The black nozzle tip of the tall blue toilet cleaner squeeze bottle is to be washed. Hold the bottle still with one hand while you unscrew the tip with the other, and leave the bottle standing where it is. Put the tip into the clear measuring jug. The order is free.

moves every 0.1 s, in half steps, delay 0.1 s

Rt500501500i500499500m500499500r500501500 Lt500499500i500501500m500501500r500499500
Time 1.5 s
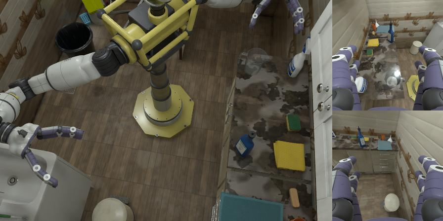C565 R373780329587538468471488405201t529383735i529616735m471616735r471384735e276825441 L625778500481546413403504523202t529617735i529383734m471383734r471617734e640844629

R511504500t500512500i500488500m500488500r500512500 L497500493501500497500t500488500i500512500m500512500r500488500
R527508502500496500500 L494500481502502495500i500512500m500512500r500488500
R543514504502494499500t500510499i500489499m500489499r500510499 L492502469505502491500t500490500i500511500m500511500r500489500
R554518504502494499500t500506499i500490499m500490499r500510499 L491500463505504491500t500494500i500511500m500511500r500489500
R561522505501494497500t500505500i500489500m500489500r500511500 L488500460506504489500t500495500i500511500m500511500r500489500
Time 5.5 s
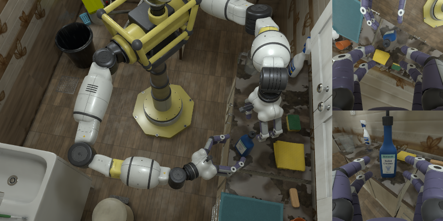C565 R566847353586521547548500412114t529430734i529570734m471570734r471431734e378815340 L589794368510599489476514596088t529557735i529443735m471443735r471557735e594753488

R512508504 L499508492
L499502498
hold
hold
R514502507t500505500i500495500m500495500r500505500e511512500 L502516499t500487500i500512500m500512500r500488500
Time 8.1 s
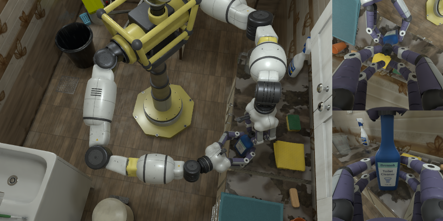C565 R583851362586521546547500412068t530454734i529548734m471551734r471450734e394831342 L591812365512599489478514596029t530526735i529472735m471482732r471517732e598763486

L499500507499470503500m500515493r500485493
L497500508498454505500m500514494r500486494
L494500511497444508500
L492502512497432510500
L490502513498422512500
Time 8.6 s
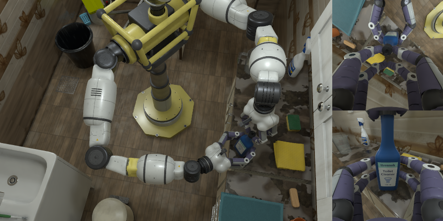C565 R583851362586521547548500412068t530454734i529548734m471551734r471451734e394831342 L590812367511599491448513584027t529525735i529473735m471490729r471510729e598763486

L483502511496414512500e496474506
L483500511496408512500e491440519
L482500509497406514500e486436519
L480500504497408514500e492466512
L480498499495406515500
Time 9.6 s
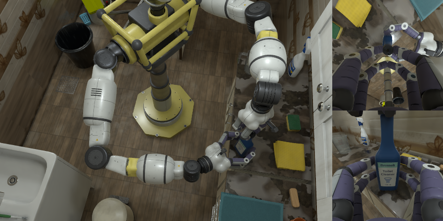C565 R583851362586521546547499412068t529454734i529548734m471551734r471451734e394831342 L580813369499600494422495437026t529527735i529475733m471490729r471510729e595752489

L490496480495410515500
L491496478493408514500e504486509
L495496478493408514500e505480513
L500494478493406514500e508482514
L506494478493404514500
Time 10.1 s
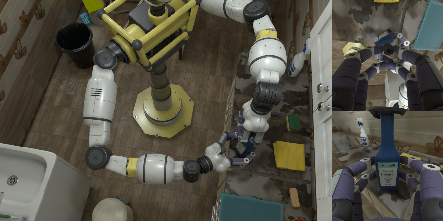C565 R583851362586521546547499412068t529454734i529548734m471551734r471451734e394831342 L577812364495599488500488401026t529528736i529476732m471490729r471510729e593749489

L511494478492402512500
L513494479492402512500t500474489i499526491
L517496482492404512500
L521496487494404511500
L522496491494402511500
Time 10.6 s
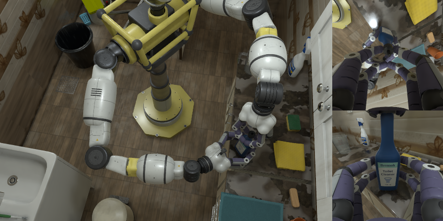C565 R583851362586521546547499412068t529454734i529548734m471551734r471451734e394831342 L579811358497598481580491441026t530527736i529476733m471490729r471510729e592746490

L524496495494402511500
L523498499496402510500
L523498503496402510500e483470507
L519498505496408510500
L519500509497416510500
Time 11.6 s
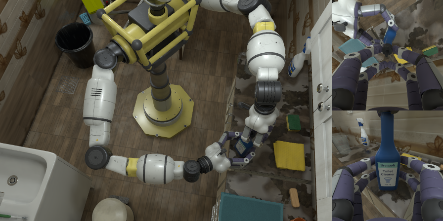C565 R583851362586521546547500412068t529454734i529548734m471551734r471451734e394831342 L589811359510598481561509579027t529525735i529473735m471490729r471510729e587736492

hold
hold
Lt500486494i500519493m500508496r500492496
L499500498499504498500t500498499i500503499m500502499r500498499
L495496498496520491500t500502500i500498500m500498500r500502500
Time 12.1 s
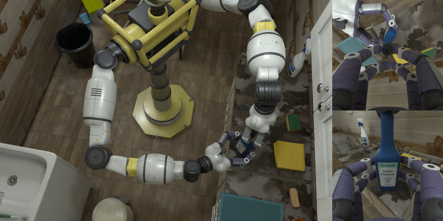C565 R583851363586521546547500412068t530454734i529548734m471551734r471451734e394831342 L590811359510598481560509579028t529526735i529472735m471489729r471510729e586736492

L491492495491540484500t500503500i500496500m500497500r500503500
L486492497484566476500t500507500i500493500m500489502r500512502
L480494499479584474500t500515500i500485500m500478504r500522504
L480494504476592478500t500511500i500491500m500479504r500522504
L483496505475592487500t500505500i500496500m500485503r500516503
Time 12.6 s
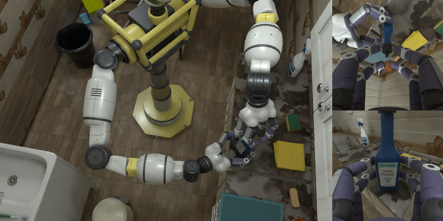C565 R583851362586521546547500412068t529454734i529548734m471551734r471451734e394831342 L586809357514592463593500536053t530539735i529460735m471473732r471527732e595730502

L488498507480586498500m500492502
L495500509483580505500t500499500i500502500r500504501
L498500505487570510500i500501499
L500502504490558513500m500499500
L503502501494536511500m500499500r500501500
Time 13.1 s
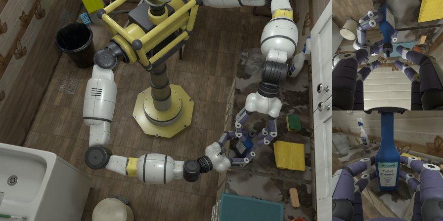C565 R583851363586521546547500412068t529454734i529548734m471551734r471451734e394831342 L582807359483584448594497465055t530540735i529460735m471461735r471539734e619744517

L500502500497514508500
L498500501
hold
hold
hold
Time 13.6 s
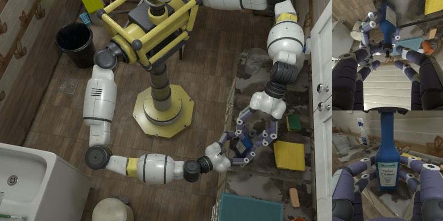C565 R583851362586521546547500412068t529454734i529548734m471551734r471451734e394831342 L582807359474582449589500455055t530540735i529460734m471461735r471539734e624753517

hold
L497502499
hold
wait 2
L500500500t500495499i500503500m500504500r500497500
Lt500487499i500511500m500512500r500488500
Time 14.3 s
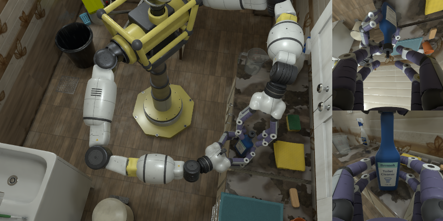C565 R583851362586521546547500412068t529454734i529548734m471551734r471451734e394831342 L582808359474582449589500455054t530540735i529460734m471461735r471539734e624753517

Lt500487500i500511500m500512500
L498500501t500496500i500511500m500505500r500490500
Li500504500m500504500
L498500501500494500500t500498500i500499500m500501500r500499500
L502500499500474500500t500492498i500506497m500509497r500494497e489458515
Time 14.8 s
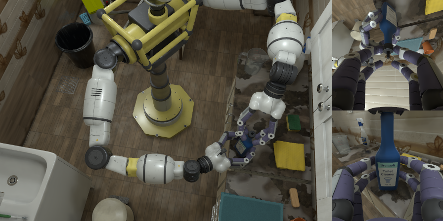C565 R583851362586521546547500412068t529454734i529548734m471551734r471451734e394831342 L581808359474582449589500455032t530530735i529472734m471472735r471526734e624753517

L504500498500450500500t500487496i500514495m500515495r500487495
L502498499499438498500t500485495i500518494m500518494r500484494
L501496502499434498500t500488496i500516495m500510496r500490497
L503498501502432499500i500513496m500502499r500497499
L503498501502432499500t500491497i500511497m500497501r500503501
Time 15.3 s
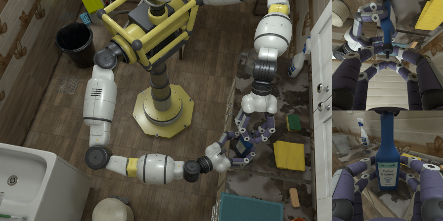C565 R583851362586521546547500412068t529454734i529548734m471551734r471451734e394832342 L584808358500582442600501502028t529527734i529474733m471489729r471512729e616735520

L503496501501428497500t500493498i500508498m500495502r500505502
L503498503501424497500t500494498i500507498m500494502r500506502
L503498503501422497500i500506498m500495502r500505502
L503494501503440497500t500494498
L498490501503472497500m500498501r500502501
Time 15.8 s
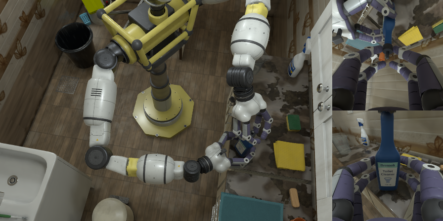C565 R583851363586520546547500412068t529454734i529548734m471551734r471451734e394832342 L587808359535582455577501563029t529527734i529473734m471482732r471519731e589717511

L501484502i500507498m500499500
L503478501
L497474499
L497472499
L500480500m500501500
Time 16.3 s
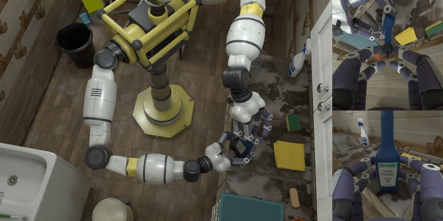C565 R583851362586521546547500412068t529454734i529548734m471551734r471451734e394831342 L587802359539582458573500568029t529527734i529473734m471481732r471520732e582715507

Lr500499500
hold
hold
hold
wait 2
L502498499m500499500r500501500
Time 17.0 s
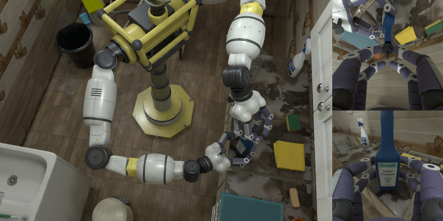C565 R583851362586521546547500412068t529454734i529548734m471551734r471451734e394831342 L587801359539582459573500569029t529527734i529473734m471482732r471519732e582715508

hold
Li499506498
hold
Li499507498
Rt500511497i500482496m500482496r500519496 L502498504i499508498m500501500
Rt500503499i500495499m500495499r500506499 L503490514500502500500i499508498r500499500
Rt500499500i500501500m500501500r500499500 L508484529500506500500i499508498
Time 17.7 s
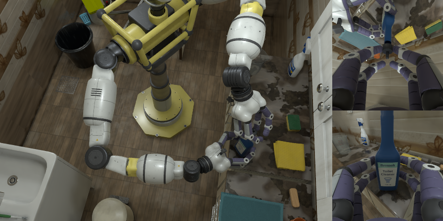C565 R583851362586521546547500412068t529454734i529548734m471551734r471450734e394831342 L587800359539582459573500569029t529527734i529472734m471481732r471520732e582715508

Rt500497500i500503500m500503500r500497500 L513486549501510502500i499508498
R497500499t500495500i500505500m500504500r500496500 L518492564503512503500
R489498494t500481500i500518500m500518500r500483500 L521498578503512503500i499507498m500499500r500501500
R478494488t500472500i500527500m500527500r500471500e482508503 L521500589503514503500i499506498e556476589
R465488482t500479500i500520500m500518500r500480500e470514506 L524500600503516503500t500495499i499506498
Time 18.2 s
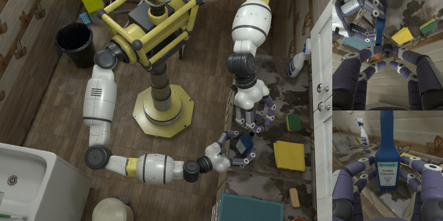C565 R582851362586521546547500412087t529444734i529556734m471559734r471442734e393831342 L590798373536582456578500562029t529527734i529472734m471482732r471519732e592709523

R457486479t500491500m500507500r500492500 L527502608505518502500i499506498m500499501r500501501
R453486474i500502500 L530506609506518504500i499507498
R455484475 L528506605506516504500
R455480475m500499500r500501500 L529508607506516504500t500496498i499505498m500499500r500501500
R456476477 L528510610506516504500i499504498m500498500r500502500
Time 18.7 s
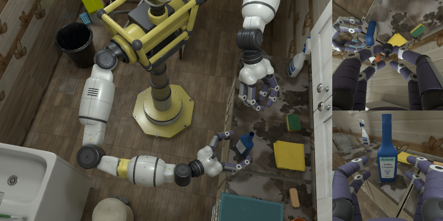C565 R571848356587521545547500411127t529423734i529576734m471577734r471423734e383832343 L597798400527583451587500548029t529527735i529472734m471480733r471520733e609707552

R459476478 L528510610505518502500t500497499i499503499m500497501r500503501e555526612
R464478480 L527512608505518502500i499505498m500499500r500501500e550532611
R472478484 L526514606505516502500t500495499i499509498m500503499r500497499e548540610
R482484488 L529516607505516502500i499510497e546550611
R492492497 L528518605505516502500t500493498i499509498m500504499r500496499e541558611
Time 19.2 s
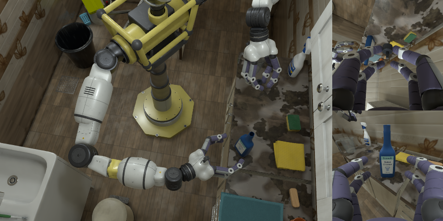C565 R560842350587521545547500411127t529423734i529576734m471577734r471423734e374828343 L603801429518583447594500533029t529527735i529472734m471479733r471522733e624715585

L528520605505516502500t500494498i499508498m500501500r500499500e538564612
L529524607504518500500i499506498r500501500e533572616
L529524607503518501500t500496499i499505499m500498501r500503501e528582616
L526528606503516501500i499504499m500497501r500503501e521588615
L526532606503516501500t500497499i499504499m500496501r500503501e514596613
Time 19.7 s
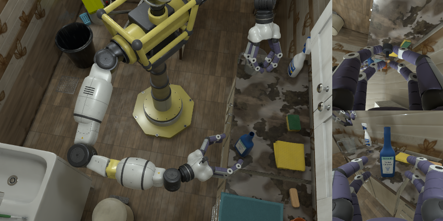C565 R559841350586521546547500412127t529423734i529576734m471577734r471423734e373828343 L609806457510583445599500517029t529527735i529472734m471481732r471520732e633734617

L525538602503516501500i499504499r500503501e509602607
L524542596503516501500t500498499i499503499m500497501
L522546584503516501500i499503499e502612579
L518548570503514501500t500497499i499504499m500500501e498602564
L515550552503510501500t500496499i499506498m500502499r500498499e495580550
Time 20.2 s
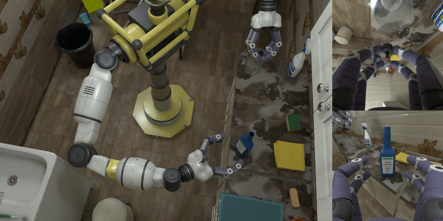C565 R559841350586521546547500412127t529423734i529576734m471577734r471423734e373828343 L615816483501582442600500501030t529527735i529472735m471477734r471524734e635764647

L510550539503508501500i499507498m500503499
L505546524503508501500t501495499i499507498
L505538511502506499500i499506499
L502522504i499505498
Lt500497498i499505498m500499500
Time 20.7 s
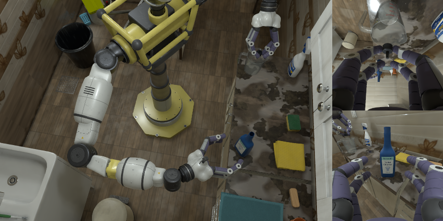C565 R559841350586521546547500412127t529423734i529576734m471577734r471423734e373828343 L617828492495581442600500493029t530527735i529472735m471479733r471522733e634780657

Lt500498499i499504499m500498501r500501501
Li499503499r500502501
L500504500t500496499i499507498m500501500r500499500
L501514502i499507498
L499526503i499506498
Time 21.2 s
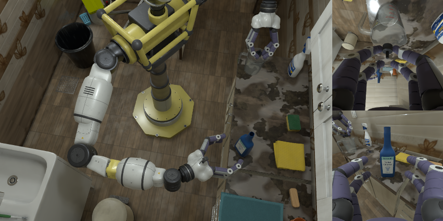C565 R559841350586521546547500412127t529423734i529576734m471577734r471423734e373828343 L617829493496582443600500493030t530527735i529472734m471478734r471523734e634780656

L498534501i499505499
L500532500i499505499m500499500r500501500
L500524500i499504499
L501516502t499497499i499504499
L501508502i499504499m500499500r500501500
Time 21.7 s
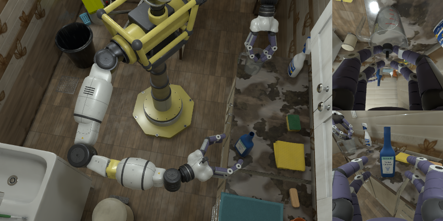C565 R559841350586521546547500412127t529423734i529576734m471577734r471423734e373828343 L617836493496582443600500493030t530527735i529472735m471479733r471522733e634783657

Li499504499
Lt500497499
Li499505498
Li500504499r500499500
Lt500499500i500501500r500499500
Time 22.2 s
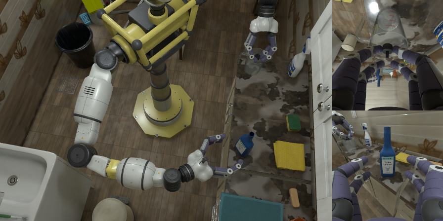C565 R559841350586521546547500412127t529423734i529576734m471577734r471423734e373828343 L617837493496582443600500493030t529527735i529472734m471478733r471523733e634784657

Lt500501500i500498500m500499500r500501500
Lt500504500i500496500m500496500r500504500
Lt500506500i500495500m500493500r500507500
Lm500492501r500508501
Li500499500m500493501r500506501
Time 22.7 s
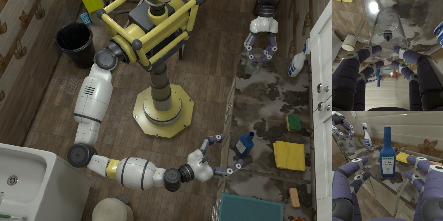C565 R559841350586521546547500412127t529423734i529576734m471577734r471423734e373828343 L617837493496582443600500493040t529532735i529467735m471473733r471528733e633784657

Lr500504501
hold
hold
L501470502t500506499i500494499m500493500r500507500
L500440506t500518499i500482499m500481500r500519500
L502422514t500523500i500477500m500476500r500524500e494480502
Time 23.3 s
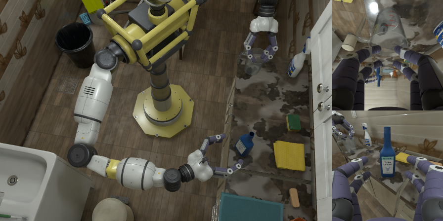C565 R559841350586521546547500412127t529423734i529576734m471577734r471423734e373828343 L617835493496582442600500493044t529535735i529466735m471466734r471534734e633784657

L501424523e490482508
L504430535e489502515
L505440543e489518520
L504458542e487516521
L503472533e489512515
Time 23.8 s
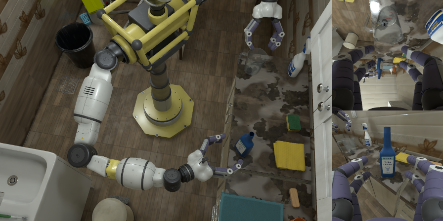C565 R559841350586521546547500412127t529423734i529576734m471577734r471423734e373828343 L617816501496582442600500493089t529557735i529443735m471443734r471557734e631783661

L501486519e496510506
L502496506
hold
hold
hold
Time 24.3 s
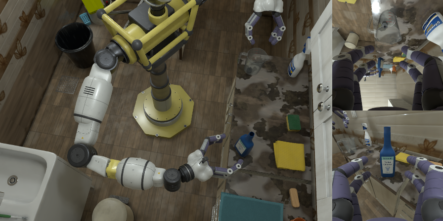C565 R559841350586521546547500412127t529423734i529576734m471577734r471423734e373828343 L618812505496582442600500493089t529557735i529443735m471442734r471557734e629786664

L500500500
hold
hold
hold
hold
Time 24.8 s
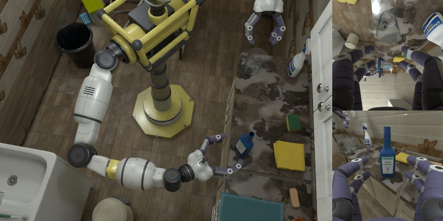C565 R559841350586521546547500412127t529423734i529576734m471577734r471423734e373828343 L618812505496582443600500493089t529557735i529443735m471442734r471557734e629786663

hold
hold
hold
